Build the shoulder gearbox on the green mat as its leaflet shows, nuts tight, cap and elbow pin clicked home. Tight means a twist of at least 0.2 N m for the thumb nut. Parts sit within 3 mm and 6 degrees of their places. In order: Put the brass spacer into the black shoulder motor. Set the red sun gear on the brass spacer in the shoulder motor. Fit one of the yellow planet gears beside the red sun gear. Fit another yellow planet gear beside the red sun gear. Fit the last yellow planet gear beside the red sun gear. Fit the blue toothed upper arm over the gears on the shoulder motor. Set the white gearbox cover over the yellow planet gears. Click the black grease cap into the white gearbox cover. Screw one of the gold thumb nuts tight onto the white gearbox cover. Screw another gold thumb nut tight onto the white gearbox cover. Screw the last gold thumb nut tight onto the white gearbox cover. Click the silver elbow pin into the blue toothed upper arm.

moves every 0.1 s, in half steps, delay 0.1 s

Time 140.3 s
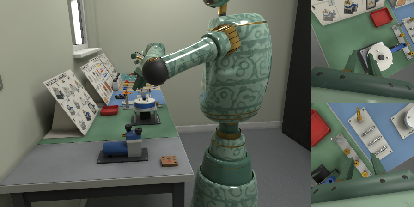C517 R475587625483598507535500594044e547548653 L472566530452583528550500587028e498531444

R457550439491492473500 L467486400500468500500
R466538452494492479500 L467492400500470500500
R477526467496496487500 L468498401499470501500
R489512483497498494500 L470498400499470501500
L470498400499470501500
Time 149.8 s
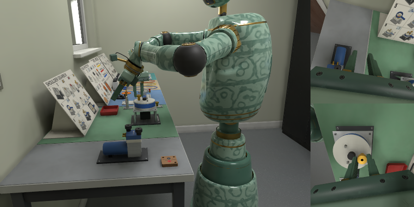C517 R474581557501600499403501475035e514511614 L455564480443582500499500600028e521521417

R501500499
R501500499500492500500
R501500499500454500500
R501500499500414500500
R500498500500396500500
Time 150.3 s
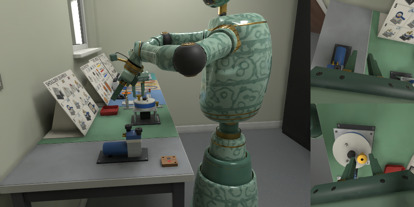C517 R475581557502600499412501452035e514514614 L455564480443582500499500600028e521521417

R500498500500392500500
R500498500500392500500
R503500500499392499500
R503500500499392499500e504534502
R501500499500392500500
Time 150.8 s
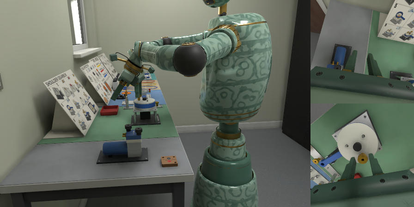C517 R474581557502600499486499401035e515519615 L455564480443582500499500600028e521521417

R501500499500392500500
R501498499500392500500
R500498500500392500500
R500500500500392500500
R501500499499392499500
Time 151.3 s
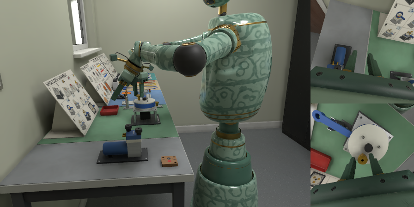C517 R474581557501600499578499438035e516527615 L455564480443582500499500600028e521521417

R501500499499392499500e506530495
R500500500499392501500
R501500501499392501500
R503498500500392500500
R501498499500392500500
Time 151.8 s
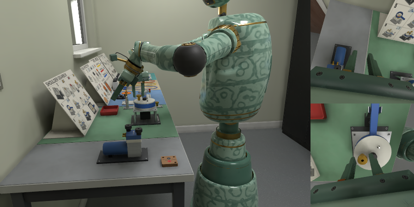C517 R474581557501600499593499536035e518534614 L455564480443582500499500600028e521521417

R500500500500392500500
R500500500499392501500e509526489
R501498499499392501500
R501498499500392500500
R501500499500392500500e508524488
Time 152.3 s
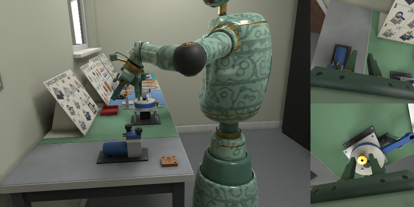C517 R474581557501600499516501599035e519539611 L455564480443582500499500600028e521521417

R501500501500392500500
R501498501499392501500
R501498499499392501500
R501500499500392500500e511522482
R500500500500400500500
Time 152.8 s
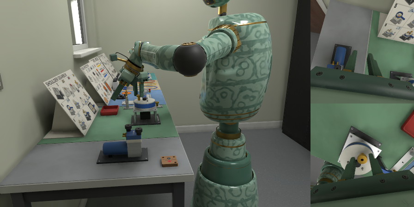C517 R475581557501600499423501564035e521545608 L455564480443582500499500600028e521521417

R500500500500438500500
R501498501500478500500
hold
hold
hold
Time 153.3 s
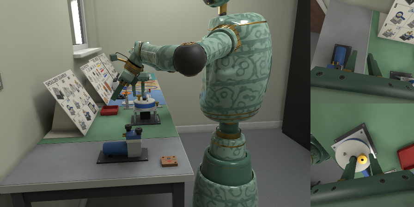C517 R474581557501600499402501520035e522548606 L455564480443582500499500600028e521521417

R501500501501502501465
hold
R501500501500500500500
hold
R501500501500508500500
R501500501500544500500
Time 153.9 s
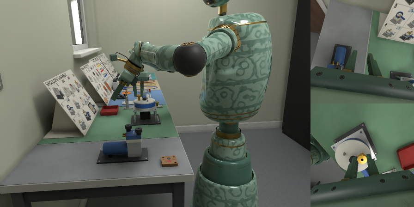C517 R474581557501600500402501521024e522547606 L455564480443582500499500600028e521521417

R501500501500582500500
R501500501500598500500e494488511
R501502501500602500500
R501502501501604501500
R501502501501604501500
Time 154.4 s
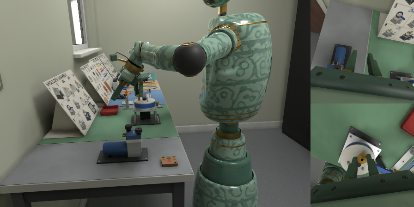C517 R475581557501600499439501580024e521544609 L455564480443582500499500600028e521521417

R500502503500602500500
R500502503500602500500
R500502503501602501500
R500502503503602500500
R500502503501602499500e494484505
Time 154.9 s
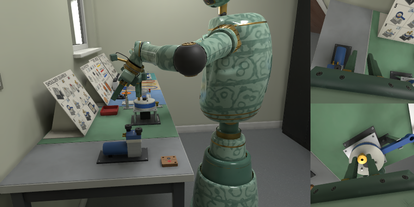C517 R475581557501600499542501591024e519537612 L455564480443582500499500600028e521521417

R500502503500602500500
R501502504501604501500
R500502506501604499500
R500502506501602499500
R500502506501602501500
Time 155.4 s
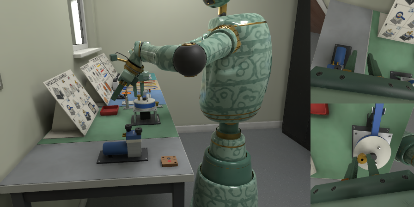C517 R475581556501600499599499516024e517532614 L455564480443582500499500600028e521521417

R500502506501602499500
R500502506501602499500
R501502504501602501500e497484503
R503502506503604500500
R503502506501604499500
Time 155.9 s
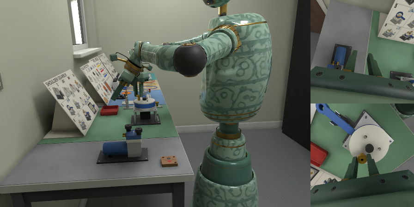C517 R474581556500600499575499434024e516527615 L455564480443582500499500600028e521521417

R503502506500602500500
R503502506503602500500
R503502506501602499500
R503502506500602500500
R503502506503602500500
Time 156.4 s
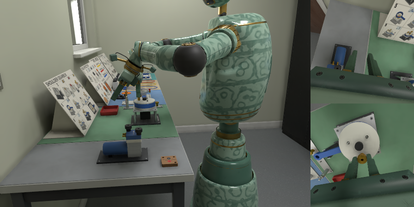C517 R474581556501600499487499401024e515520615 L455564480443582500499500600028e521521417

R503502506501602499500
R503502506500602500500
R501502507503602500500
R501502507503596500500
R500502506503560500500
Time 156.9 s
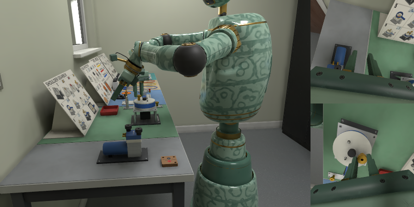C517 R474581556501600499410500456024e514513615 L455564480443582500499500600028e521521417

R500502506503520500511
hold
hold
hold
R501498499500492500500
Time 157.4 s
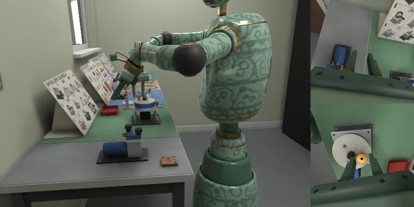C517 R474582557501600499402501481035e514511614 L455564480443582500499500600028e521521417

R503500500500454500500
R503500500500412500500
R500498500499394499500
R501498499499392499500
R501500499500392500500e504534504
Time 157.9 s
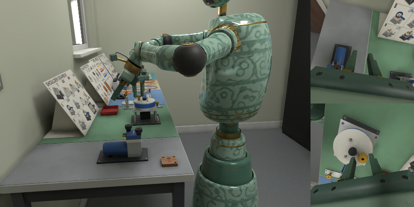C517 R474581557501600499434500425035e515516616 L455564480443582500499500600028e521521417

R501500499500392500500
R500500500500392500500
R500500500501392499500
R500500500501392499500
R501498499500392500500
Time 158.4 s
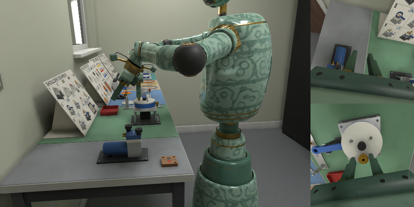C517 R474582557501600499532499405035e516524615 L455564480443582500499500600028e521521417

R503498500500392500500
R501500501500392500500
R501500499500392500500e506530495
R501498499500394500500
R500500500500392500500
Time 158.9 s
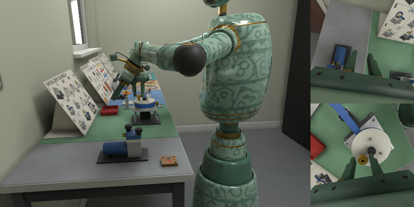C517 R475581557501600499595499469035e517530615 L455564480443582500499500600028e521521417

R500500500500392500500
R501500499500392500500
R501498499500392500500e507526490
R501498499500392500500
R500500500500392500500
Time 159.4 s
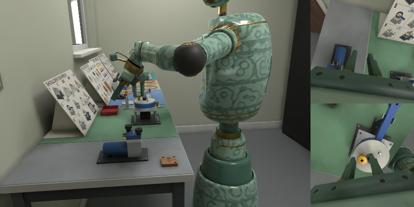C517 R474581557501600499568500574035e519537612 L455564480443582500499500600028e521521417

R500500500500392500500
R503500500500392500500
R503498500500392500500e509526489
R501498499500392500500
R500500500500392500500
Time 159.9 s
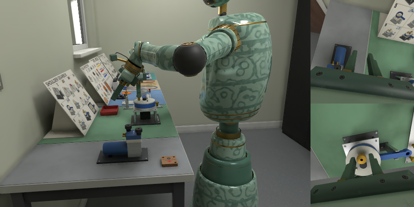C517 R475581557501600500471501596035e520543609 L455564480443582500499500600028e521521417

R500500500500392500500
R501498499500392500500
R501498499500400500500e510522485
R501500501500438500500
R501500501
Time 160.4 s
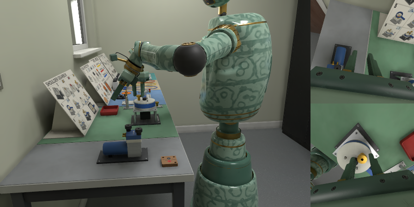C517 R474581557501600500407501536035e522547606 L455564480443582500499500600028e521521417

R500500500500498500500
hold
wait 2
R500500500500500500465
hold
hold
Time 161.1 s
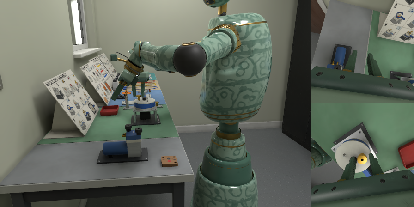C517 R474582557501600500404501527035e522548606 L455564480443582500499500600028e521521417

hold
R500500500499508501500
R500500500499546501500
R500500500500588500500
R501500501500604500500
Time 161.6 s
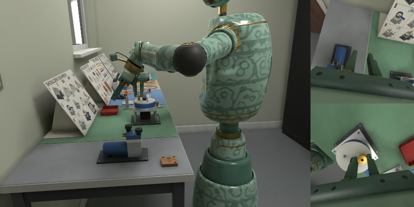C517 R474582557501600499409501541024e522547607 L455564480443582500499500600028e521521417

R501500501500606500500
R501500501500608500500e493484510
R500500500500608500500
R500500500501608499500
R501500501500608500500
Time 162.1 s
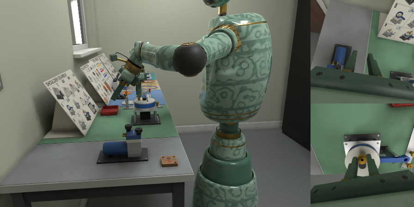C517 R474582557500600499487501599024e520542610 L455564480443582500499500600028e521521417

R501500501500608500500
R501500501500608500500
R501502501500608500500
R501502501500608500500e496484504
R500502503500608500500
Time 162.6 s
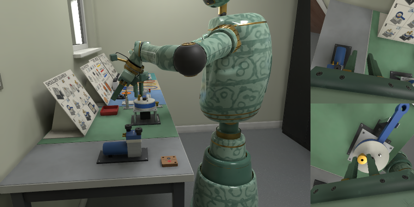C517 R474582557500600499579500561024e518536613 L455564480443582500499500600028e521521417

R500502503500608500500
R500502503500608500500
R500502503500608500500
R500502503500608500500
R500502503500608500500
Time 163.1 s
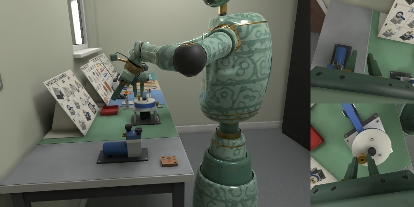C517 R474582556500600499593499463024e517530615 L455564480443582500499500600028e521521417

R500502503500608500500
R501502504500608500500
R501502504500608500500
R501502504501608499500
R501502504501606499500
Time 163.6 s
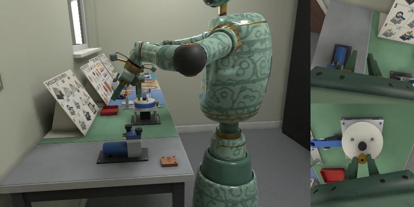C517 R474582556500600499505499400024e515521615 L455564480443582500499500600028e521521417

R501502504500606500500
R501502504501608501500
R501502504501608501500
R500502506500608500500
R500502506500600500500
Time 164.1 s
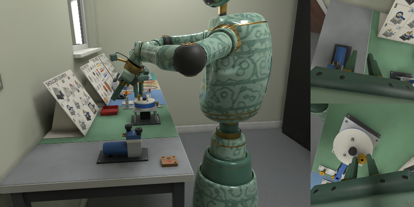C517 R475582556500600499423499436024e515515615 L455564480443582500499500600028e521521417

R500502506503562500500e499492496
R500502506503520500511
hold
hold
hold
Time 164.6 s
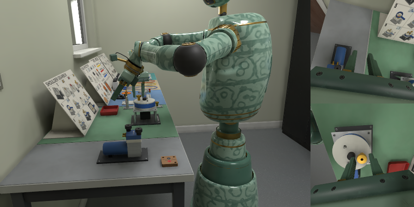C517 R474582557501600499402500479035e515513615 L455564480443582500499500600028e521521417

R503498497500492500500
R501498499500454500500
R500500500500412500500
R500500500500396500500
R501498499500392500500
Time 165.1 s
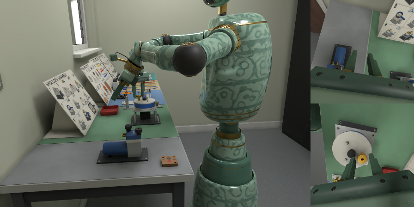C517 R474582557501600499421500439035e515517615 L455564480443582500499500600028e521521417

R501498499500392500500
R501500499500392500500
R500500500500392500500
R500500500500392500500
R503500500501392499500e503530494
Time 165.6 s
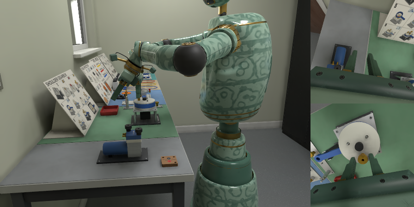C517 R474582557500600499502499400035e516522616 L455564480443582500499500600028e521521417

R503498500501392499500
R500498500500392500500
R500500500500392500500
R501500499500392500500
R501498499500392500500
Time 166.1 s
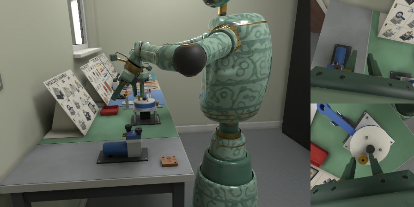C517 R474582557501600499587498451035e517529615 L455564480443582500499500600028e521521417

R501500499500392500500
R501500499499392501500e507528493
R501500499500392500500
R501498501501392501500
R501498501500392500500
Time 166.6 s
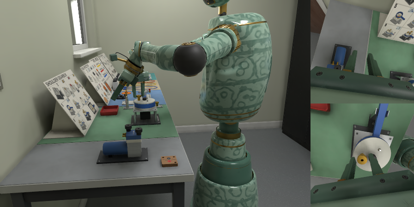C517 R474582557501600499586499551035e518535613 L455564480443582500499500600028e521521417

R500500500500392500500e507526490
R500500500500392500500
R501500499500392500500
R501498499499392501500
R503500500499392501500e509524489
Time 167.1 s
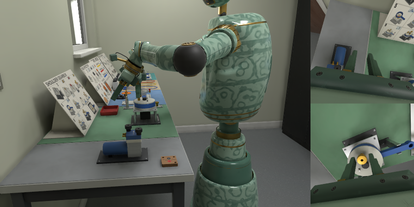C517 R474582557501600499500501600035e520541610 L455564480443582500499500600028e521521417

R501498501500392500500
R500498500500392500500
R501500499500392500500e509522483
R501500499500400500500
R500500500500438500500
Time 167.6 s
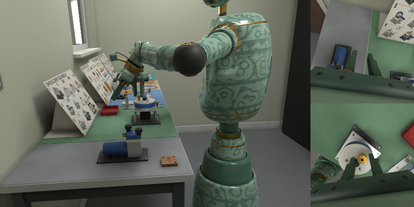C517 R475582557501600499409502542035e522548606 L455564480443582500499500600028e521521417

hold
hold
hold
R503498500500500500465
hold
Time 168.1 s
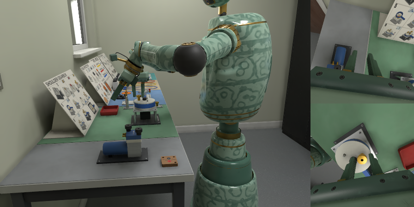C517 R474582557501600499403501525034e522548606 L455564480443582500499500600028e521521417

hold
hold
R500498500500526500500
R500500500500570500500
R501500501501598501500
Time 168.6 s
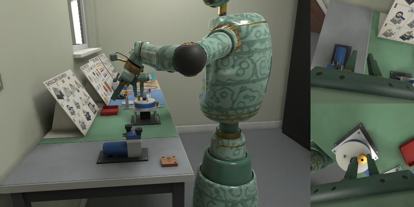C517 R474582557501600499408501540025e522547606 L455564480443582500499500600028e521521417

R501500501501606501500e492486512
R501500501500608500500
R501500501500610500500
R501500501500608500500
R501500501500608500500
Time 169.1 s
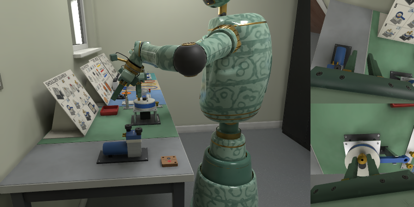C517 R474582557500600499487501599024e520543610 L455564480443582500499500600028e521521417

R501500501500608500500
R501500501500608500500e494482505
R501500501500610500500
R501500501500610500500
R501500501500608500500
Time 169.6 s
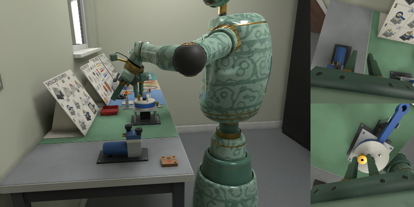C517 R474582557500600499579500562024e519537613 L455564480443582500499500600028e521521417

R500500503500608500500
R500500503500608500500
R500500503500608500500
R500500503500608500500
R500500503500608500500e497484503
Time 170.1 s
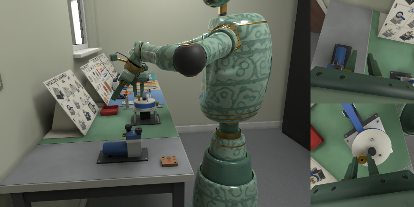C517 R474582556500600499593499464024e517530615 L455564480443582500499500600028e521521417

R500500503500610500500
R500500503500610500500
R500500503500608500500
R500500503500608500500
R500500503500608500500
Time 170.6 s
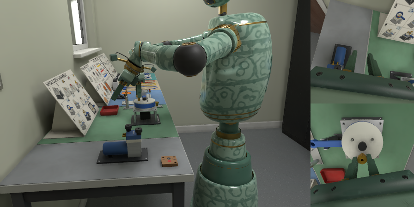C517 R475582556500600499505499400024e516523615 L455564480443582500499500600028e521521417

R501500504500608500500
R501500504500608500500
R500500506501608499500
R500500506501608499500
R500500506501610501500
